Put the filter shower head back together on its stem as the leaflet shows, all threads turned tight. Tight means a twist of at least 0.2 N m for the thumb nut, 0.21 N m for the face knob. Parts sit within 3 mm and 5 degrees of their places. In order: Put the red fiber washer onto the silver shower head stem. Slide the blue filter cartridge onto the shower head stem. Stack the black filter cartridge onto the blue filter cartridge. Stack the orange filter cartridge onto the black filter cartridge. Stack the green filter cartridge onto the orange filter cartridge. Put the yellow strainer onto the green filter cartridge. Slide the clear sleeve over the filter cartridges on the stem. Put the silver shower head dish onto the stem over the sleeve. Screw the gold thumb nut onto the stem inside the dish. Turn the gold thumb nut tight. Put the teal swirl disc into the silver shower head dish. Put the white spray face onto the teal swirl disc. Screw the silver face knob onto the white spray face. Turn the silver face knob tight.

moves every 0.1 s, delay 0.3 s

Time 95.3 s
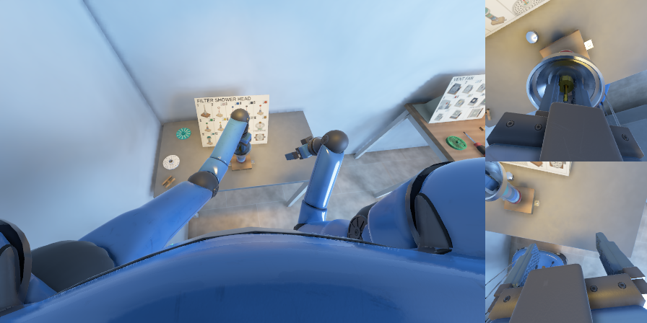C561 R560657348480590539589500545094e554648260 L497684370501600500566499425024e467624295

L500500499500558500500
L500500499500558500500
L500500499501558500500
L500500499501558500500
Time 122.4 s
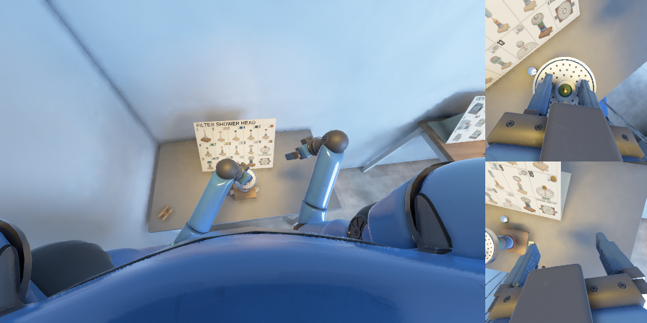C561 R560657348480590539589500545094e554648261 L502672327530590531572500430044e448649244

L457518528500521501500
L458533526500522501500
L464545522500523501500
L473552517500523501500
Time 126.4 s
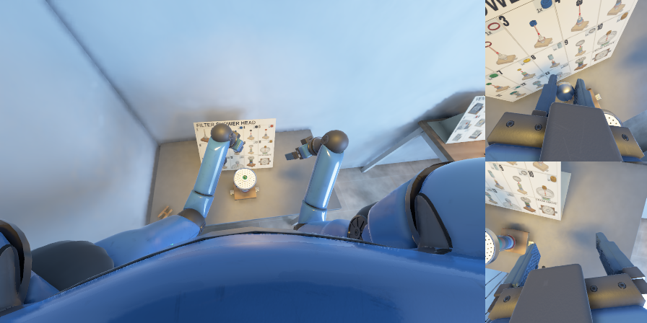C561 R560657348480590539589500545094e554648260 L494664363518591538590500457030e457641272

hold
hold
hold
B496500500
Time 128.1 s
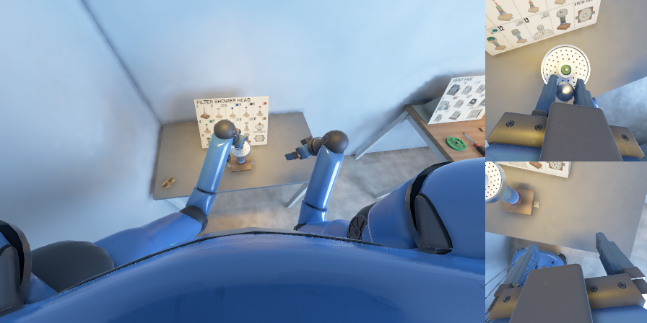C561 R560656349480590540589500545094e553649263 L494662364517591539592500460030e457641274

L507510522
L509511521
L508511517
L504508511
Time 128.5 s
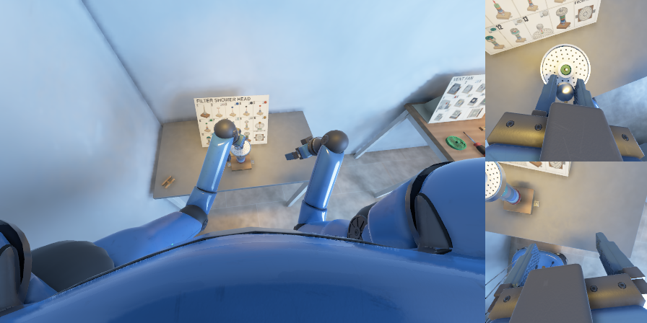C561 R560657347480590539589500545094e554648259 L495665366517591538592500460030e459639274

hold
L499501502
hold
hold
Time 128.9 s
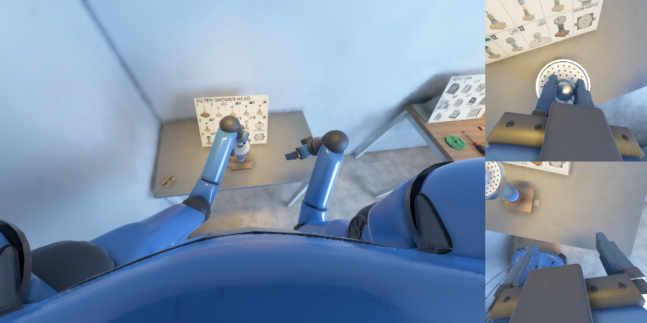C561 R560657348480590539589500545094e554648261 L497669374517591539592500460030e460637280

hold
hold
L500499500
hold
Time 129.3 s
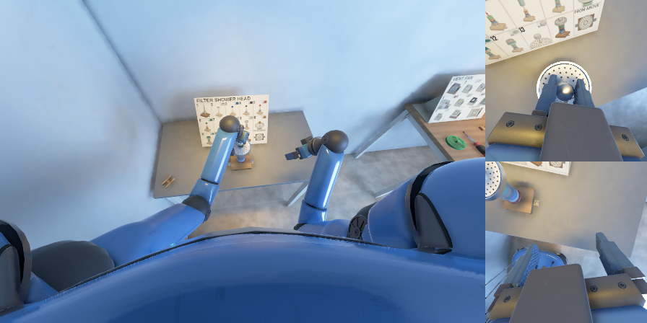C561 R560657348480590539589500545094e554648261 L497669374517591538592500460030e460637279

hold
hold
hold
L501503498
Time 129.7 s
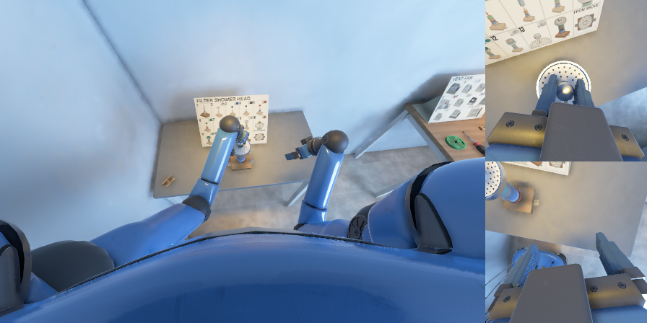C561 R560657348480590539589500545094e554648260 L497669374517591538592500460030e460637279

L501507496
L500509497
L500508499
L500505500
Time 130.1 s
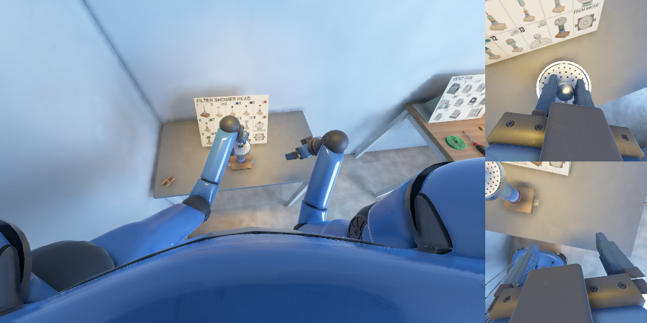C561 R560657348480590539589500545094e554648261 L497670373517591538592500460030e460638278

hold
hold
hold
L500501499500500500510
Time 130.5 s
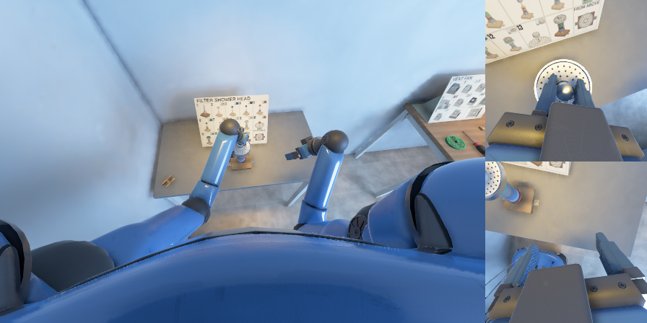C561 R560657348480590539589500545094e554648261 L497672373517591539592500460031e460638278

hold
hold
hold
L500499499499500500500
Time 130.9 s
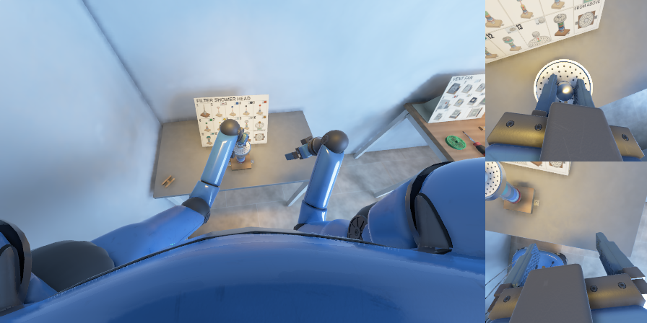C561 R560657348480590539589500545094e554648261 L497672373517590539592500460030e460638278

L499499498494500502500
L499500498489500505500
L499500498488500506500
L499499497487497505500
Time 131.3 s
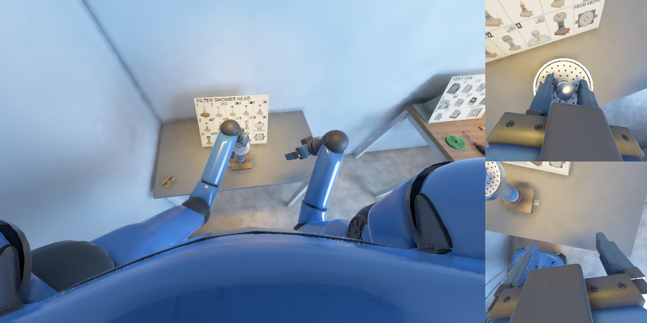C561 R560657348480590539589500545094e554648261 L497673373516592535592500460041e460637279

L499499496485480502500
L499500496484463500500
L498501496485455500500
L498501497487453502500
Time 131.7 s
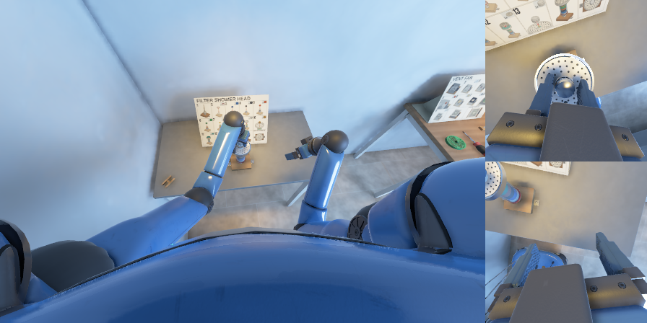C561 R560657348480590539589500545094e554648260 L497673371508598519594499466041e464631288

L499501498492452501500
L500500499498452500500
L500500499500453500500
L500500499500453500500
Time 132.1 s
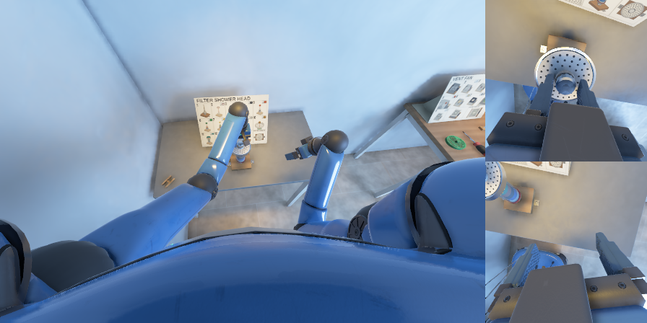C561 R560657348480590539589500545094e554648261 L496673370500600501594500533041e467624296

L500500500500452500500
L500499500500453500500
L500499500500453500500
L500500500500452500500
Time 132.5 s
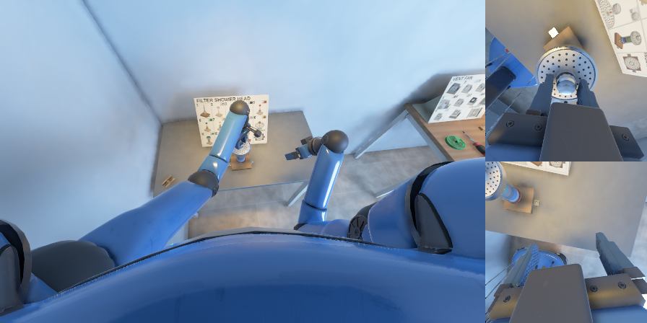C561 R560657348480590539589500545094e554648261 L496674370500600500548500588041e467624296

L500500500500453500500
L500500500500453500500
L500500500500453500500
L500500500500455500480
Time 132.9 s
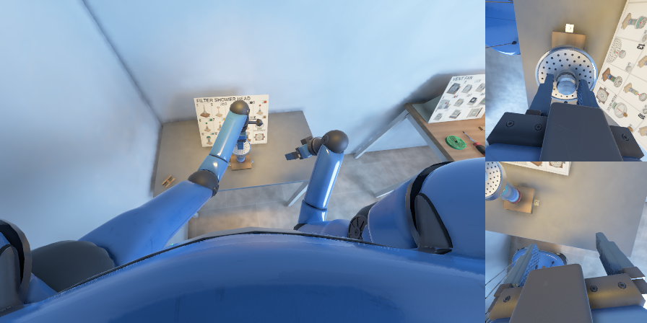C561 R560657348480590539589500545094e554648260 L496673370500600500478500598041e467623296

L500499500500472500500
hold
L500500499500499500500
hold
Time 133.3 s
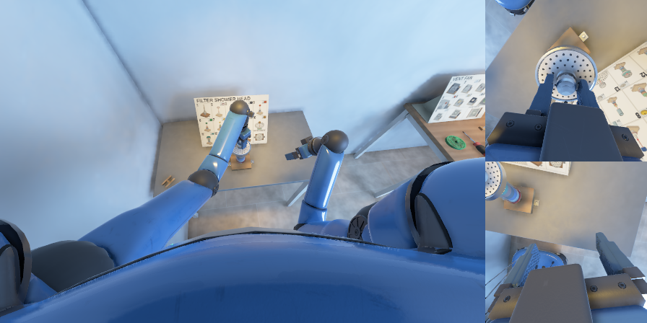C561 R560657348480590539589500545094e554648261 L496674370500600500422500563040e467623296

hold
L500500499500500500500
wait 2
L500500499500524500500
L500500499500549500500
L500500499500557500500
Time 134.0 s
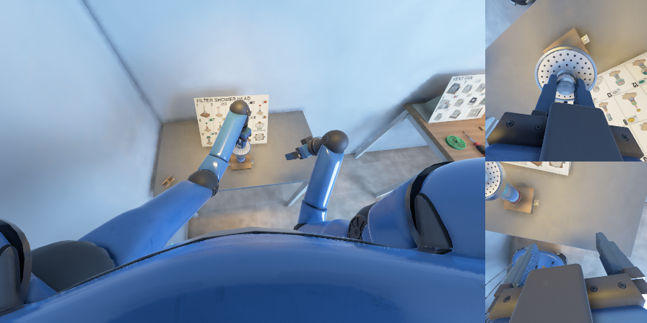C561 R560657348480590539589500545094e554648260 L496673370500600500420500560031e467623296

L500500499500558500500
L500500499500558500500
L501500499500558500500
L501500499500558500500
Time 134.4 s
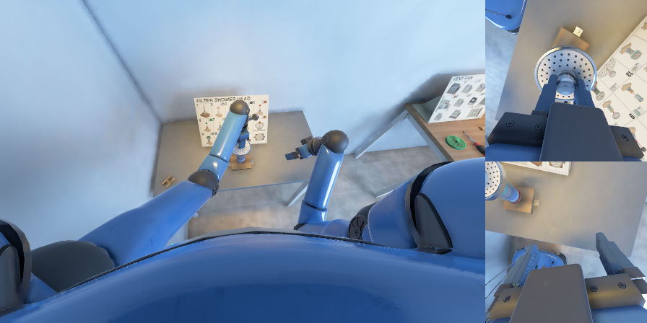C561 R560657348480590539589500545094e554648260 L496673370500600500477500597031e467623296

L500500499500558500500
L500500499500558500500
L500500498500558500500
L500500498500558500500
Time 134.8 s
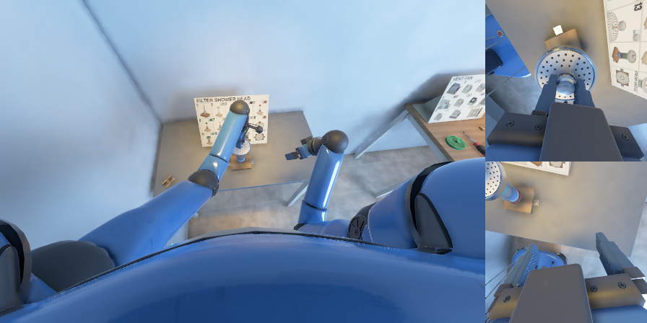C561 R560657348480590539589500545094e554648260 L496673370500600500569500572031e467623296

L500500498500558500500
L500500498500557500500
L500500498499557500500
L500500498499558500500
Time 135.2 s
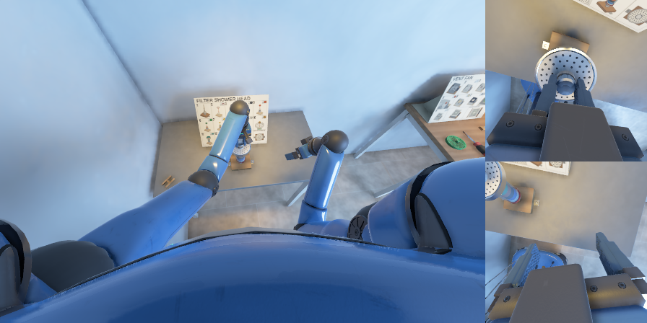C561 R560657348480590539589500545094e554648260 L496674370500600500600500503031e467624296

L500500498500558500500
L500500498500558500500
L500500498500558500500
L500500499500558500500
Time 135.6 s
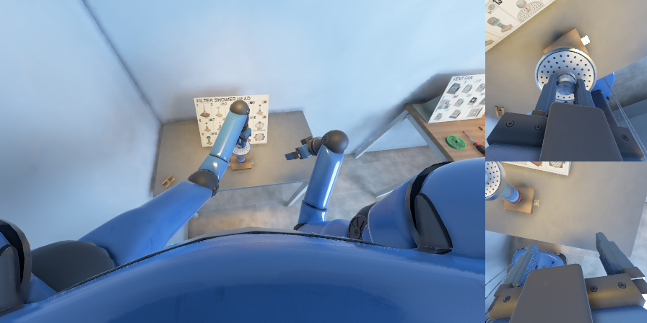C561 R560657348480590539589500545094e554648260 L496674370500600500558500418031e467624296

L499500499500558500500
L499500499500558500500
L500500499500558500500
L500500499500558500500
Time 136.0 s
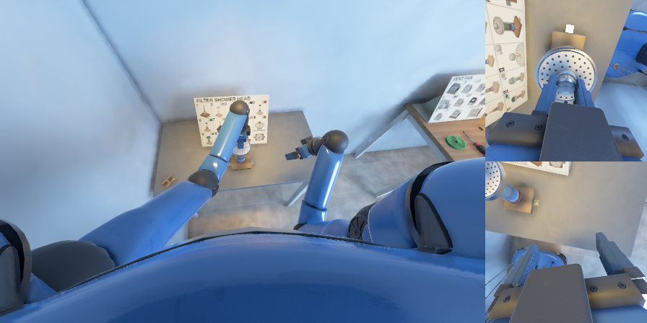C561 R560657348480590539589500545094e554648260 L496674370500600500485500401031e467624296

L500500499500558500500
L500500499501557500500
L500500499501554500510
L500500499500534500500
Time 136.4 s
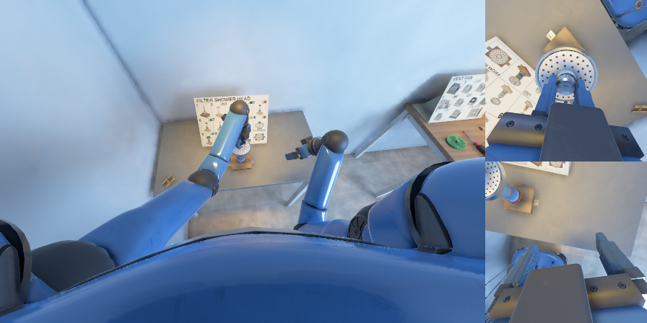C561 R560657348480590539589500545094e554648260 L496674370500600500414500449031e467623296

L500500499500512500500
hold
hold
hold
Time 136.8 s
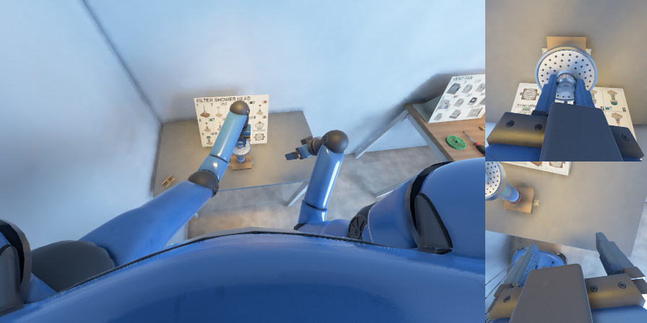C561 R560657348480590539589500545094e554648260 L496674370500600500400500509031e467624296

hold
hold
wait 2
L499500501
hold
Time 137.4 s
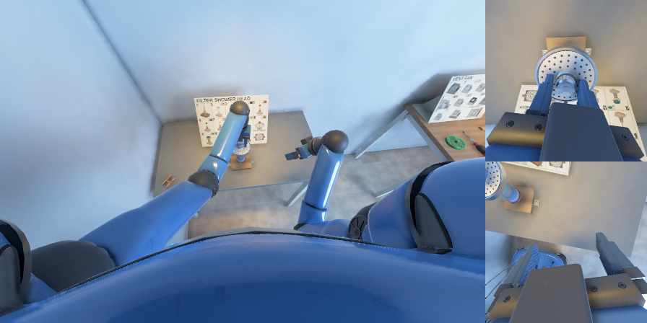C561 R560657348480590539589500545094e554648260 L496674370500600500400500510041e467624296

L500500501
hold
hold
L500500499500476500500
L500500499500451500500
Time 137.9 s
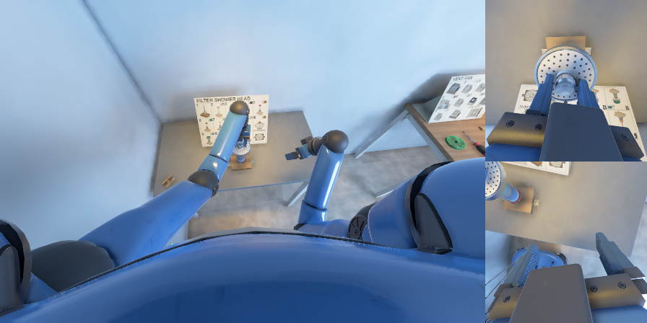C561 R560657348480590539589500545094e554648261 L496674370500600500400500510041e467623296

L500500499500443500500
L500500500500442500500
L500500500500442500500
L500499500500442500500
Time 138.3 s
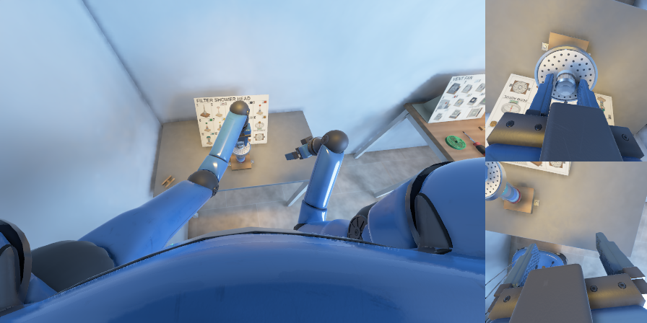C561 R560657348480590539589500545094e554648261 L496674370500600500411500454041e467624296

L500499499500442500500
L500499499500442500500
L500500499500443500500
L500500500500443500500
